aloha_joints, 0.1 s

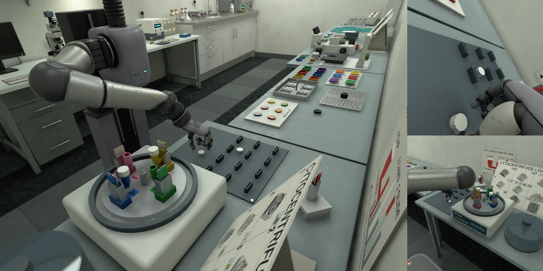R joints 96 50 59 125 -141 -45 68, 437 -47 33, 0 0 -100, 86 50 0, 25, tips 13 13 105, 12 66 105, 5 37 62, -8 34 55. Torso joints 722. Base. Camera 855 -568 489, -52 67 -52, 81 59 -5
[1.672, 0.869, 1.027, 2.174, -2.454, -0.786, 1.195, 0.32, 0.013, 0.013, 0.105, 0.012, 0.066, 0.105, 0.005, 0.037, 0.062, -0.008, 0.034, 0.055, 0.722, 0.000, 0.000, 0.000]

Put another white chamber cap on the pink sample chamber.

[1.671, 0.872, 1.026, 2.172, -2.453, -0.784, 1.192, 0.27, 0.013, 0.018, 0.105, 0.012, 0.062, 0.105, 0.005, 0.037, 0.062, -0.008, 0.034, 0.055, 0.722, 0.000, 0.000, 0.000]
